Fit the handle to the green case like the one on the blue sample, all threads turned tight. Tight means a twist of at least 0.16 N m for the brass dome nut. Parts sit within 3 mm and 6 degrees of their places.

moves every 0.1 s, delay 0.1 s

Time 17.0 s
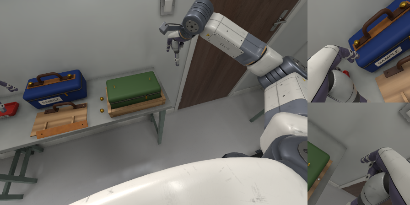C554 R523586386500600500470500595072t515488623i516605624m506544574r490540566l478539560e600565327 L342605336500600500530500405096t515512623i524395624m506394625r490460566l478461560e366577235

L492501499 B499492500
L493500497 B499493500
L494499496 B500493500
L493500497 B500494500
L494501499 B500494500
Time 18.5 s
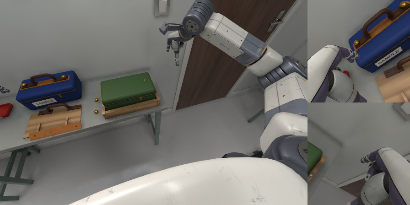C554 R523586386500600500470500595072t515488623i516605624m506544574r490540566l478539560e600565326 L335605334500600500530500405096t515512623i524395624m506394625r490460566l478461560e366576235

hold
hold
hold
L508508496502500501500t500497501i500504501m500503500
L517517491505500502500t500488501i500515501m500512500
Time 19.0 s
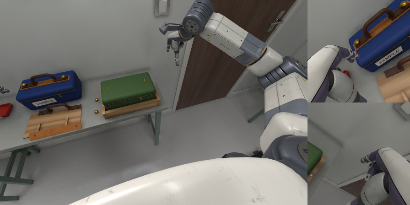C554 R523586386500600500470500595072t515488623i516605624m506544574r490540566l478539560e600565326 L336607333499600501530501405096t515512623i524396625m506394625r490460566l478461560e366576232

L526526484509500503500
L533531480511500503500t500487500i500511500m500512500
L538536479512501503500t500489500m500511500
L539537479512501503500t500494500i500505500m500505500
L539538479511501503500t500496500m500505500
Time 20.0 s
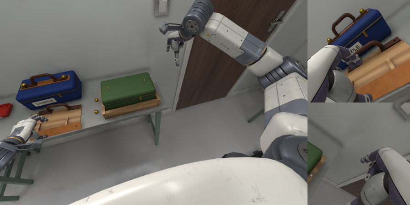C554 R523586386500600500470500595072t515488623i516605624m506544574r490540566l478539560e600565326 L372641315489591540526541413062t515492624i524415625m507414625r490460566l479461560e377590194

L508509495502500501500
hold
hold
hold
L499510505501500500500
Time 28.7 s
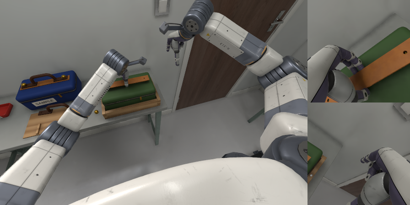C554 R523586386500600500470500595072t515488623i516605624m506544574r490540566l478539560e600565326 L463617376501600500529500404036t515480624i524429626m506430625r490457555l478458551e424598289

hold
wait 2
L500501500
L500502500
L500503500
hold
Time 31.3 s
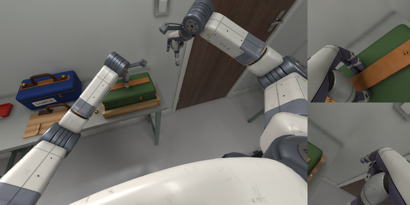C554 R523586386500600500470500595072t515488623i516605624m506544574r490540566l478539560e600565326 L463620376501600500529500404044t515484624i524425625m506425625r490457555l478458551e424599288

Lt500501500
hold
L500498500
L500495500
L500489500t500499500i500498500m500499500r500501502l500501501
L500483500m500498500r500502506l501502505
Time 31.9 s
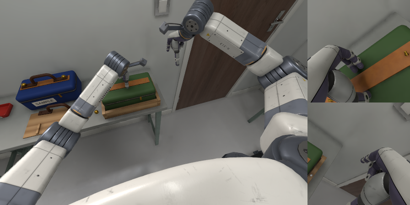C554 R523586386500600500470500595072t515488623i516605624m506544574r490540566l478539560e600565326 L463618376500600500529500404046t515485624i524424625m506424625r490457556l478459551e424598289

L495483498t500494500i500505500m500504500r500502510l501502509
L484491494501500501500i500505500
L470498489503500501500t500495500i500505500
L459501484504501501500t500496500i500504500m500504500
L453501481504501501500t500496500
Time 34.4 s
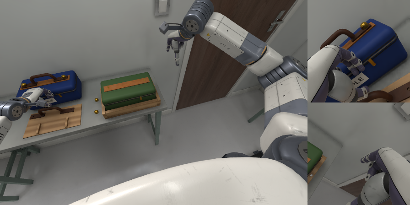C554 R523586386500600500470500595072t515488623i516605624m506544574r490540566l478539560e600565326 L362632354493595531521532408030t515476624i524430625m506431625r490459566l479461560e375595234

hold
hold
hold
L490500492498500499500
L480500485495500499500
L475500482493500499500
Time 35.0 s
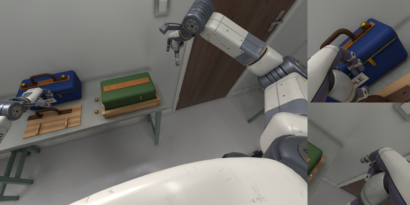C554 R523586386500600500470500595072t515488623i516605624m506544574r490540566l478539560e600564326 L359632352493595529521530407030t515476624i524430625m506431625r490459566l479461560e373593232

L477500483493499498500
L485500489
L494500496498500500500
hold
hold
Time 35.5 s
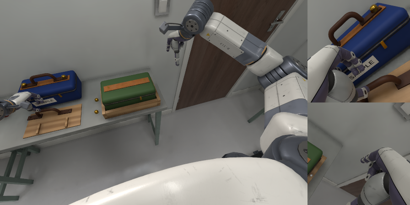C554 R523586386500600500470500595072t515488623i516605624m506544574r490540566l478539560e600565326 L351632346495598521522522405030t515476624i524430625m506431625r490459566l479461560e371589231

L501508500
L501515500
L501520500500499500500
L500519501
L500516501
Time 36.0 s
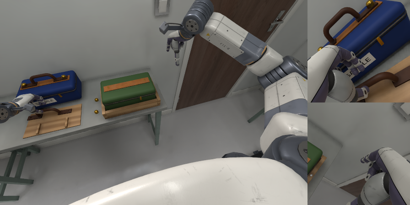C554 R523586386500600500470500595072t515488623i516605624m506544574r490540566l478539560e600565326 L352638346495598521523522405030t515476624i524430625m506431625r490459566l479461560e373592232

L500511500
L500506500
hold
L500500500
Lt500494500i500506500m500505500
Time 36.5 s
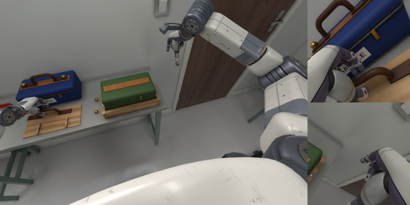C554 R523586386500600500470500595072t515488623i516605624m506544574r490540566l478539560e600565326 L352642346494598521523522405030t515476624i524430625m506431625r490459566l479461560e374594232

Lt500498500i500501500m500501500
Lt501491498i499504499m500504499r500500499l500500499
Lt500495500i500506500m500504500r500501500l501500500
Lt500497500i500505500
Lt499499501i500504500m500503501r500500501
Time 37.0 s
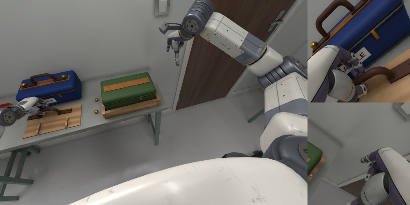C554 R523586386500600500470500595072t515488623i516605624m506544574r490540566l478539560e600565326 L352642346494598521523522405016t515468624i524438625m506437625r490460566l479461559e374593232

Lt500497500i500503500m500504500
Lt500495499i500504499m500502499
Lt501487496i499507498m500506497r500500497l500500497
Lt502481493i498510496m500508496
Lr500500497
Li499510497m499508497r500500497l501500498
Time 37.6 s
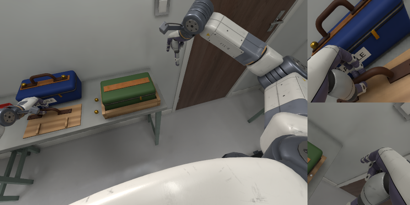C554 R523586386500600500470500595072t515488623i516605624m506544574r490540566l478539560e600564326 L352642346494598521523522405011t515466624i523440625m507440624r490460563l479461557e374593232

Ll501499498
Lr500500497l501500498
Lr500500497l500500498
L500499500
L501493498r500499497l500500498
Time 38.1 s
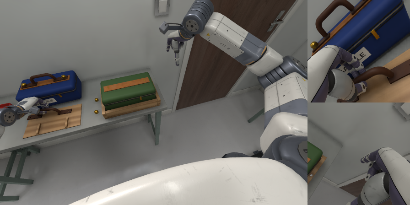C554 R523586386500600500470500595072t515488623i516605624m506544574r490540566l478539560e600565326 L352642346494598521523522405011t515466624i524441625m506440625r490460560l479460554e374593232

L503485497
L510475499t502484495i498509497l500499498
L520469502
L531467507500499500500m500507497r500499499
L539469511t502485495l500499499
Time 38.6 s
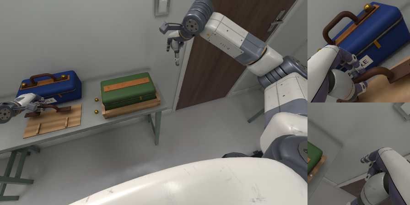C554 R523585386500600500470500595072t515488623i516605624m506544574r490540566l478539560e600565326 L358631346494598521523522405011t515466624i524441625m506440625r490459557l479459552e372591231

L543469514i498508497m500506498r499499499
L544470515t502486495r499499499
L543470514500499500500i499508497r499498499e506501524
L543470514
L543469514r500499500
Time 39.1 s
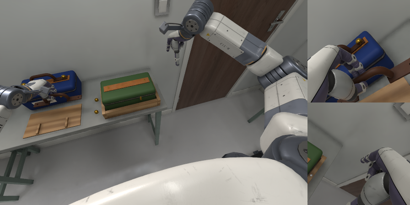C554 R523586386500600500470500595072t515488623i516605624m506544574r490540566l478539560e600565326 L380615353494597521525522406011t515466624i524441625m506440625r490457556l478458551e375593242

L543471514
L545473515500499500500
L546478515
L549484516
L550491516499499500500
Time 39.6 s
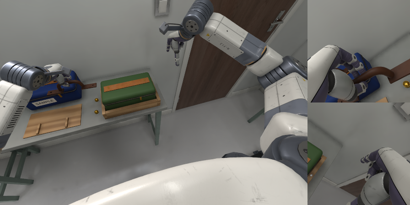C554 R523586386500600500470500595072t515488623i516605624m506544574r490540566l478539560e600565326 L404601361494597522526522406011t515466624i524441625m506440625r490457556l478458551e384594260

L551496516
L552499517500499500500e527502532
L552501517e529501531
L551500516e531500530
L552500516500499499500e534499529
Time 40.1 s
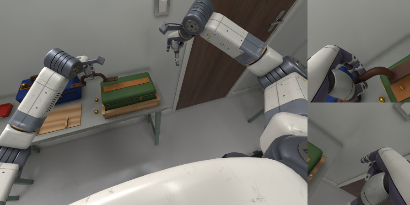C554 R523586386500600500470500595072t515488623i516605624m506544574r490540566l478539560e600565326 L431600370493598521527522406011t515466624i524441625m506440625r490457556l478458551e399595278

L551500517
L551500517
L550500515501499500500
L539499512
L525500508
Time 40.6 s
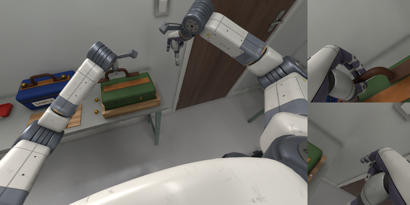C554 R523586386500600500470500595072t515488623i516605624m506544574r490540566l478539560e600565326 L458600379494598521529522407011t515466624i524441625m506440625r490457556l478458551e418593290

L511500503500500500500
hold
hold
hold
L502507495500498501500
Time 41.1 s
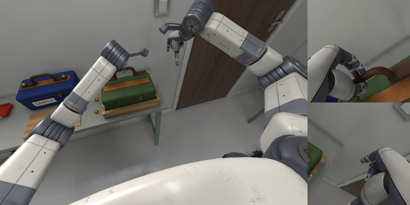C554 R523586386500600500470500595072t515488623i516605624m506544574r490540566l478539560e600565326 L463600380493598521529522407011t515466624i524441625m506440625r490457556l478458551e421593291

L503514491499497501500
L503515492
L501511496
L500508499
L500507500
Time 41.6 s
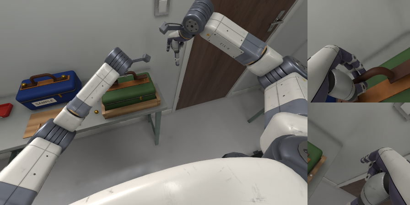C554 R523586386500600500470500595072t515488623i516605624m506544574r490540566l478539560e600565326 L463605377492598520531522408011t515466624i524441625m506440625r490457556l478458551e421596289

L500505500
hold
hold
L500499500
L500497500t502485495i498509497
hold
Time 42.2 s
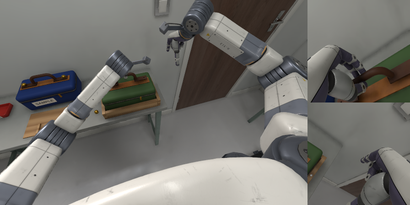C554 R523586386500600500470500595072t515488623i516605624m506544574r490540566l478539560e600565326 L463607377492598520531521408011t515466624i524441625m506440625r490457556l478458551e421597289

hold
L501500497500499500500e498498501
L502500494
hold
hold
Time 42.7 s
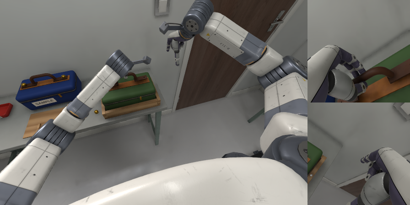C554 R523586386500600500470500595072t515488623i516605624m506544574r490540566l478539560e600564326 L464606376492598520532522408011t515466624i524441625m506440625r490457556l478458551e420596289

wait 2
L500501500
hold
L500502500
L500502500
L500502500
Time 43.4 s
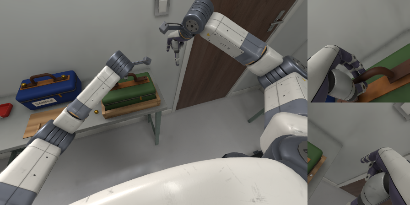C554 R523585386500600500470500595072t515488623i516605624m506544574r490540566l478539560e600564326 L464607376492598520532522408011t515466624i524441625m506440625r490457556l478458551e420597289

L500502500
L500502499
L500502499
L500502500
L500502500
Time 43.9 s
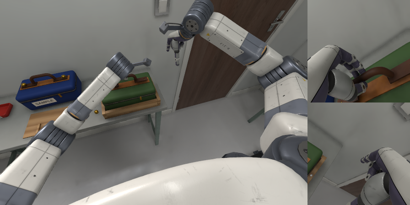C554 R523586386500600500470500595072t515488623i516605624m506544574r490540566l478539560e600564326 L464608375492598520532522408011t515466624i524441625m506440625r490457556l478458551e420597288

L500502500
L500502500
L500502500
hold
L500501500
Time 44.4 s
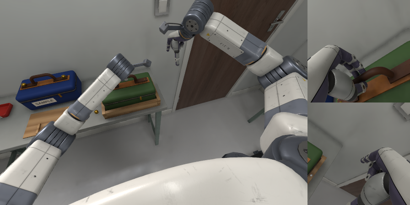C554 R523586386500600500470500595072t515488623i516605624m506544574r490540566l478539560e600564326 L464609376492598520532522408011t515466624i524441625m506440625r490457556l478458551e420598288

L500501500
hold
hold
Lt502489497i499507498m500505498
Lt500496499i500502499m500502499
Lt500501500i500499500m500499500
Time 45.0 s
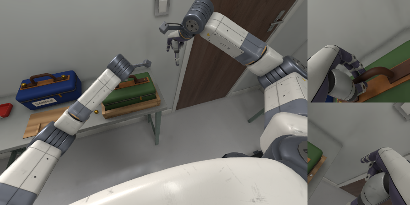C554 R523586386500600500470500595072t515488623i516605624m506544574r490540566l478539560e600564326 L464610376492598520532522408011t515466624i524441625m506440625r490457556l478458551e420598288

Lt500503500i500497500m500497500
Lt500505500i500495500m500495500
Lt500509500i500491500m500491500r500502503l500501504
Lt500507500m500493500r500501503l500501503
Lt500504500r500502506l501502506
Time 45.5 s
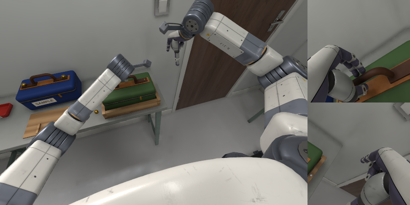C554 R523585386500600500470500595072t515488623i516605624m506544574r490540566l478539560e600564326 L464610376492598520532522408026t515474624i524433625m506432625r490458558l478459553e420598288

Lr500501503l501501503
Lr500500502l500500503
Lr500500502l500500502
L500496500
L500492500r500500502
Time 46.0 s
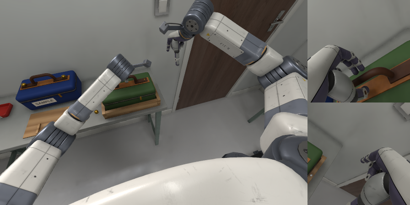C554 R523586386500600500470500595072t515488623i516605624m506544574r490540566l478539560e600564326 L464609376492598520532522408031t515476624i524430625m506430625r490459563l478460558e420598288

L500485500r500500502l501500501
L500480500r500500502l501500501
L500479500
L500483500r500501501
L500490500r500501501
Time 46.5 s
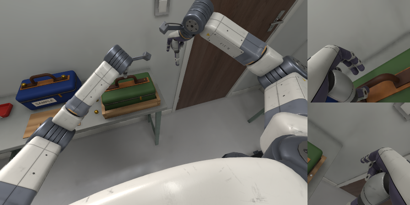C554 R523585386500600500470500595072t515488623i516605624m506544574r490540566l478539560e600564326 L464600376492598520532522408031t515476624i524430625m506430625r490459565l479461559e421594291

L500497500
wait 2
Lt500501501i500498501m500501500
L500500500t500509502i499489502m499508496
Lt500521502i496477502m498519479
Lt500530499i492470498m499525460
Lt500527497i493476496m501517458
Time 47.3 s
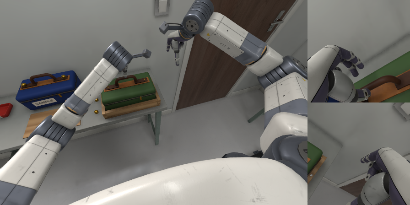C554 R523585386500600500470500595072t515488623i516605624m506544574r490540566l478539560e600564326 L464599376492598520532522408046t515490627i522413628m504445612r490460566l479461559e421594291

Lm501505475
Lt500508498i498495498m501502490
Lm500500495
hold
hold
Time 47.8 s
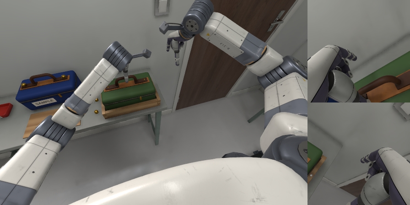C554 R523586386500600500470500595072t515488623i516605624m506544574r490540566l478539560e600564326 L464599376492598520532522408071t515512623i515395624m506457576r490460566l479461559e421594291

hold
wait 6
L488500500499501500500t500495501i500510502
L475500500497502499500t500488502i500518502
L460500499496502499500t500487501i500517501
L451500499495503498500t500487500i500512500e468495488
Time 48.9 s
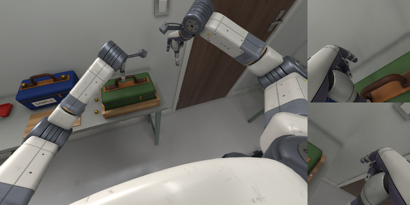C554 R523586386500600500470500595072t515488623i516605624m506544574r490540566l478539560e600564326 L457599375493598517531519407058t515505625i515408626m506456575r490460566l479461559e415594289

L448500499494504498500t500490500i500512500
L447499499494504498500t500488500i500513500
L448501499494504498500t500487500
L448505500494503498500t500489500
L454517500495503498500t500501500
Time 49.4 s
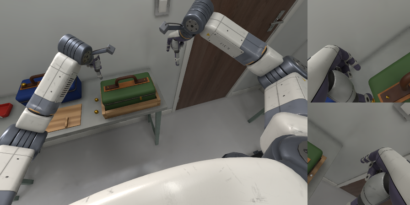C554 R523585386500600500470500595072t515488623i516605624m506544574r490540566l478539560e600564326 L429600374497600507525508403030t515486625i515425625m506456575r490460566l479461559e400590281

L462530499496502498500t500496500i500509499m500500498r500500499l500500499
L475542499497501499500i499501500m501500500r500500501l500500501
L485548500r500500501
L491552500499501500500m500500501r500500501
L492552500t500499500
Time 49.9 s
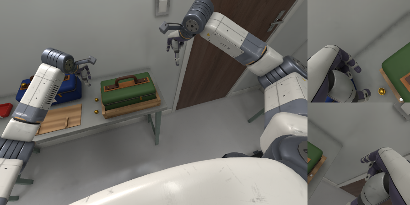C554 R523585386500600500470500595072t515488623i516605624m506544574r490540566l478539560e600564326 L415619374500600501522501402024t515481625i515427625m507456574r490460567l479461560e397597273

L491552500i500499500e502513488
L491550499500500500500
L493538499499500500500
L496525500
L499512500500501500500
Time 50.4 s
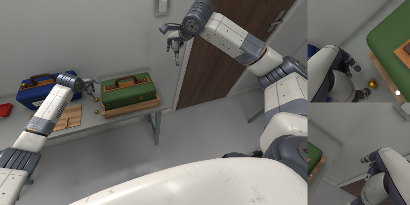C554 R523586386500600500470500595072t515488623i516605624m506544574r490540566l478539560e600565326 L411643374500600499521500402024t515480625i515426625m506456574r490460567l479461560e399603269

L500504500
hold
hold
hold
L500506500t500498500i500501500
L501514500t500499500
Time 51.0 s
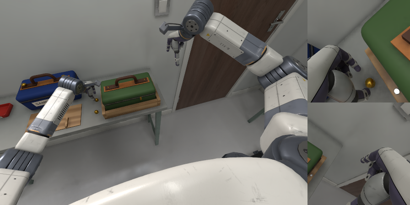C554 R523586386500600500470500595072t515488623i516605624m506544574r490540566l478539560e600565326 L410645374500600500520500402024t515480625i515426625m506456574r490460567l479461560e399603269

L501518499
L500517499
L500511499501500500500
hold
hold
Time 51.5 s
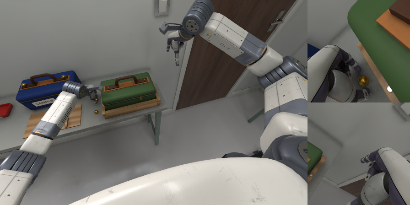C554 R523586386500600500470500595072t515488623i516605624m506544574r490540566l478539560e600565326 L410653373500600500520500402023t515479625i515427625m506456574r490460567l479461560e400605268

hold
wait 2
L500501500
hold
L500502500
hold
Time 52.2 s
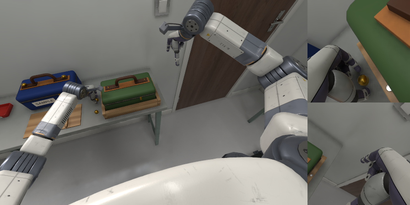C554 R523586386500600500470500595072t515488623i516605624m506544574r490540566l478539560e600565326 L410653373500600500521500402023t515479625i515427625m506456574r490460567l479461560e400605268

L500502500
hold
Lt500495500i500505500
hold
Lt500495500i500505500
Lt500494500i500505500
Lt500494500i500505500
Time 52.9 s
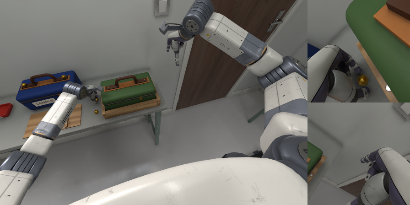C554 R523586386500600500470500595072t515488623i516605624m506544574r490540566l478539560e600565326 L410653374500600500520500402018t515477625i515431625m506456574r490460567l479461560e400605268

Lt500494500i500505500
Lt500493499i500505500
Lt500493499i500505500
L500501501t500494499i501505500
Lt500497499i500503499r500500499
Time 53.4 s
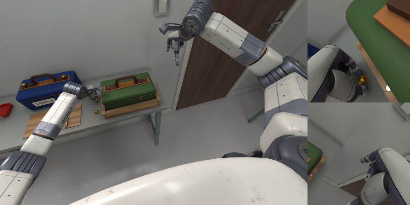C554 R523586386500600500470500595072t515488623i516605624m506544574r490540566l478539560e600565326 L410653374500600500520500402009t515471625i515438626m506456574r490460567l479461560e400605268

L500502500t501492498i501508497m500500498r500500498l500500498
Lt502487496i502512495m500500497r500500497
Lt502486496i502513496r500500497l501500497
L500501500m500500497r500500497
Lm500500497r500500497l501499497
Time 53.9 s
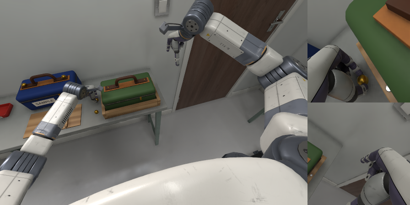C554 R523586386500600500470500595072t515488623i516605624m506544574r490540566l478539560e600565326 L410653374500600500520500402008t515470624i516439625m506456572r490460563l479461557e400606268

Lm500500497r500500497
Lm500500497r500500497l500500498
Lm500500497r500500497l500500498
hold
L500499500m500500497r500499497l500499498
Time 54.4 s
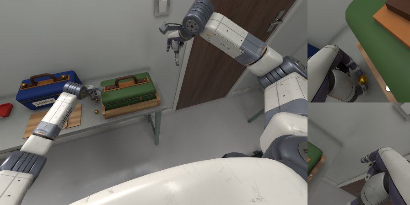C554 R523586386500600500470500595072t515488623i516605624m506544574r490540566l478539560e600565326 L410653374500600500520500402008t515470624i515439625m506456567r490460559l479460554e400606268

L500493500
L500485501
L500471501m500499498r500499499l500499498
L500459500
L500450500
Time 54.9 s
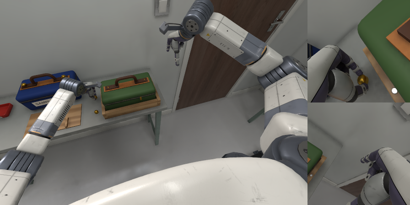C554 R523586386500600500470500595072t515488623i516605624m506544574r490540566l478539560e600565326 L410642374500600501521501402008t515470624i515439625m506455564r490459556l478458551e398603269

L500446500m500500499r499498499
L500444500
L500445500
L500445500
L500443500e494474516
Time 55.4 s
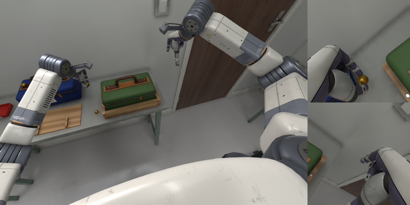C554 R523586386500600500470500595072t515488623i516605624m506544574r490540566l478539560e600565326 L410613373500600501521501402008t515470624i515439625m506455563r490457556l478458551e394593274

L500445500e495473516
L500444501e497471517
L504446501
L510448501
L526462503499505500500
